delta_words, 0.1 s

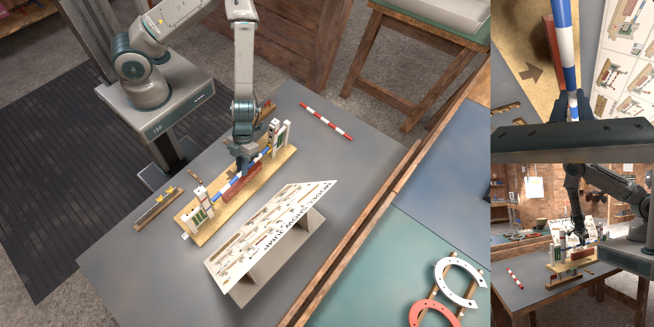R -37 799 425, -5 88 -46, 69 -30 -65, 14. Base. Camera 1686, -3 87 49, 100 3 0

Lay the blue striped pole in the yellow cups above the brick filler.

R right 0 tipaway 0 close 14 B500500500
